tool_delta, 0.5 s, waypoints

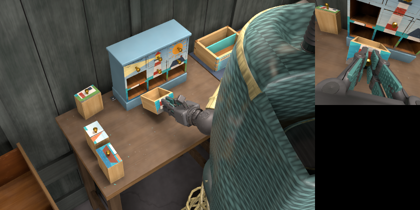R 45 988 862, -57 42 71, 79 5 61, 9. Camera 1899, 0 75 66, 100 0 0

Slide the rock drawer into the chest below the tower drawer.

R483556516495552495491
